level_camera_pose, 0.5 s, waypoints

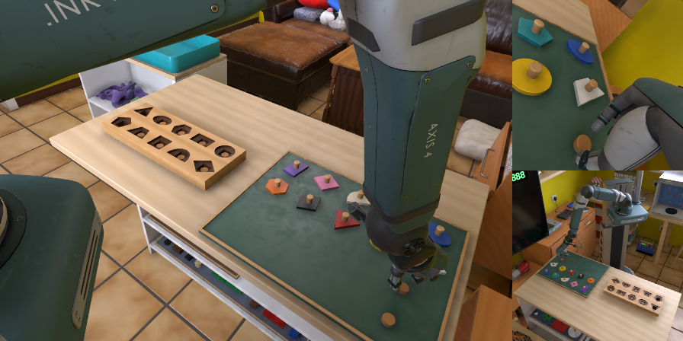R 300 523 322, 0 100 0, 96 0 28, 18, tips 15 24 124, 15 70 125, 6 44 74. Base. Camera 559, 3 64 77, 100 -5 0
R575631331500600500596500528018t500500500i500500500m500500500 B500500500

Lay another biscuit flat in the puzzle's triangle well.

R575634331500600500596500528007t501508500i500492500
